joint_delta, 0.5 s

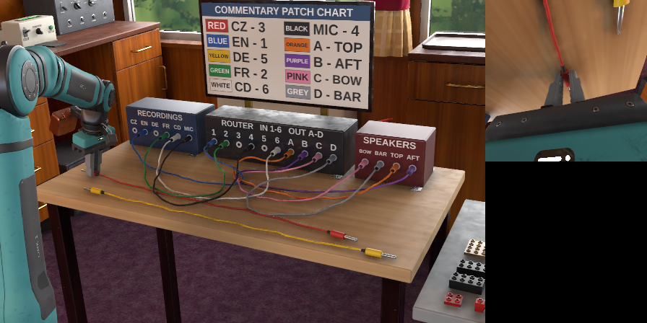R joints -42 5 108 13 61 -64, 513 464 21, -5 22 -97, -98 -19 0, 12. Camera -293 -977 648, 64 68 -36, 71 -70 -5

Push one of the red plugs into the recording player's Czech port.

R493506433466525701488
